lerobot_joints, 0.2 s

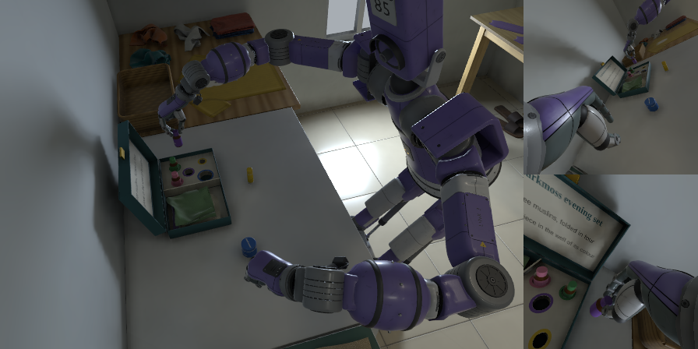R joints 114 51 -86 66 69 -53 29, 685 -375 120, 1 0 -100, 99 -15 1, 10, tips 15 31 124, 24 59 126, 7 53 125, -10 42 57. L joints 86 68 -45 90 111 -62 -44, 555 289 188, 15 -21 -97, -55 79 -26, 13, tips 15 -27 124, 15 -67 126, 6 -44 74, -10 -40 66. Torso joints 369. Base. Camera 640 713 971, -15 -68 -72, -96 27 -5
{"right_j1.pos": 114.4, "right_j2.pos": 51.4, "right_j3.pos": -86.4, "right_j4.pos": 66.2, "right_j5.pos": 69.5, "right_j6.pos": -53.5, "right_j7.pos": 29.5, "right_grip.pos": 10, "right_thumb_x.pos": 15.3, "right_thumb_y.pos": 31.3, "right_thumb_z.pos": 124.1, "right_index_x.pos": 24.3, "right_index_y.pos": 59.3, "right_index_z.pos": 125.7, "right_middle_x.pos": 6.7, "right_middle_y.pos": 53.3, "right_middle_z.pos": 124.7, "right_ring_x.pos": -10.1, "right_ring_y.pos": 42.1, "right_ring_z.pos": 56.6, "left_j1.pos": 86.4, "left_j2.pos": 67.8, "left_j3.pos": -44.6, "left_j4.pos": 90.5, "left_j5.pos": 111.4, "left_j6.pos": -62.5, "left_j7.pos": -43.6, "left_grip.pos": 14, "left_thumb_x.pos": 14.9, "left_thumb_y.pos": -26.7, "left_thumb_z.pos": 124.5, "left_index_x.pos": 15.4, "left_index_y.pos": -66.6, "left_index_z.pos": 125.7, "left_middle_x.pos": 6.4, "left_middle_y.pos": -43.6, "left_middle_z.pos": 74.3, "left_ring_x.pos": -9.8, "left_ring_y.pos": -40.4, "left_ring_z.pos": 66.1, "t1.pos": 369.5, "forward.pos": 0.0, "left.pos": 0.0, "turn_left.pos": 0.0}

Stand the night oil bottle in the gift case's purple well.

{"right_j1.pos": 115.2, "right_j2.pos": 52.8, "right_j3.pos": -87.0, "right_j4.pos": 72.2, "right_j5.pos": 70.1, "right_j6.pos": -54.0, "right_j7.pos": 29.2, "right_grip.pos": 0, "right_thumb_x.pos": 17.0, "right_thumb_y.pos": 41.4, "right_thumb_z.pos": 121.2, "right_index_x.pos": 22.8, "right_index_y.pos": 52.1, "right_index_z.pos": 123.4, "right_middle_x.pos": 6.4, "right_middle_y.pos": 50.7, "right_middle_z.pos": 123.5, "right_ring_x.pos": -10.1, "right_ring_y.pos": 42.5, "right_ring_z.pos": 56.1, "left_j1.pos": 86.6, "left_j2.pos": 67.8, "left_j3.pos": -44.6, "left_j4.pos": 90.5, "left_j5.pos": 111.4, "left_j6.pos": -62.6, "left_j7.pos": -43.5, "left_grip.pos": 14, "left_thumb_x.pos": 15.1, "left_thumb_y.pos": -26.5, "left_thumb_z.pos": 123.8, "left_index_x.pos": 14.9, "left_index_y.pos": -67.4, "left_index_z.pos": 125.7, "left_middle_x.pos": 6.3, "left_middle_y.pos": -43.5, "left_middle_z.pos": 73.5, "left_ring_x.pos": -9.8, "left_ring_y.pos": -39.6, "left_ring_z.pos": 65.7, "t1.pos": 368.5, "forward.pos": -0.1, "left.pos": 0.0, "turn_left.pos": 0.0}
